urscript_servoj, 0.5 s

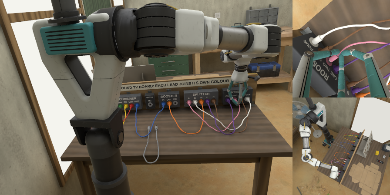R joints 71 52 -90 69 82 -63 -109, 659 -476 61, 14 2 -99, -60 79 -7, 2, tips 0 -11 199, 4 4 200, -4 3 198. Torso joints 485. Base. Camera -497 -338 616, 87 29 -40, 27 -96 -11
servoj([1.2324, 0.9147, -1.5720, 1.2121, 1.4364, -1.1054, -1.8984])
rq_move(253)
set_thumb([0.000, -0.011, 0.199])
set_index([0.004, 0.004, 0.200])
set_middle([-0.004, 0.003, 0.198])
set_torso([0.485])
set_base([0.000, 0.000, 0.0000])

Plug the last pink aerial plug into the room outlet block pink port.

servoj([1.2420, 0.8860, -1.5676, 1.1798, 1.4401, -1.1183, -1.9062])
rq_move(238)
set_thumb([0.000, 0.004, 0.194])
set_index([-0.015, -0.009, 0.190])
set_middle([0.014, -0.008, 0.190])
set_base([0.000, 0.000, 0.0001])
